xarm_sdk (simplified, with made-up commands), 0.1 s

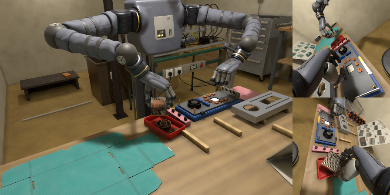R 475 -286 108, -1 0 -100, 53 85 0, 52, tips 15 12 125, 21 79 125, 4 79 125, -12 79 122, -28 75 109. L 472 44 89, -1 -16 -99, 3 99 -16, 9, tips 17 -30 106, 18 -65 107, 6 -44 74, -10 -40 66, -22 -39 59. Base. Camera 1061 -686 468, -78 46 -43, 53 85 -4
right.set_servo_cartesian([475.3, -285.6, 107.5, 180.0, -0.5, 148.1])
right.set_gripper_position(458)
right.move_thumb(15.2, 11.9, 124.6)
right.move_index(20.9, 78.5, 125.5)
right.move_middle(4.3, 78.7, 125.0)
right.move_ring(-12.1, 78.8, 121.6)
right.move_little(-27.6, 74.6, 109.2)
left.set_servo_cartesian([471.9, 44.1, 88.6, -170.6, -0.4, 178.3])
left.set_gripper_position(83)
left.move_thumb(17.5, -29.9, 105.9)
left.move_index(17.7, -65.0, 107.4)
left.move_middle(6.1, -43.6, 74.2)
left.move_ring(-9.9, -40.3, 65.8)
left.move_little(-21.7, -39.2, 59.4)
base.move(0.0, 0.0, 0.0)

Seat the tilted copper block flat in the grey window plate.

right.set_servo_cartesian([475.0, -285.4, 108.5, 180.0, -0.5, 148.1])
right.set_gripper_position(326)
right.move_thumb(16.7, 50.9, 114.6)
right.move_index(20.6, 57.7, 121.3)
right.move_middle(4.5, 65.8, 121.2)
right.move_ring(-11.7, 72.9, 120.8)
right.move_little(-27.6, 74.5, 109.1)
left.set_servo_cartesian([474.6, 6.7, 79.3, -168.3, 0.0, 178.3])
left.set_gripper_position(80)
left.move_thumb(17.5, -29.3, 105.9)
left.move_index(17.7, -65.0, 107.3)
left.move_middle(5.8, -43.7, 73.7)
left.move_little(-21.5, -39.1, 59.5)
